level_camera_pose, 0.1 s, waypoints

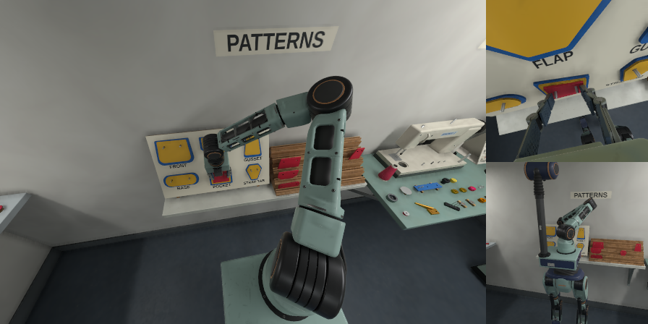R -112 630 485, -4 95 31, 99 -1 17, 64. Base. Head -10 48. Camera 771, 0 74 67, 100 0 0
R472658371496595531599499517064 B500500500 E500500

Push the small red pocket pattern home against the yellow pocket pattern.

R472658373494595532598500517104 E501500
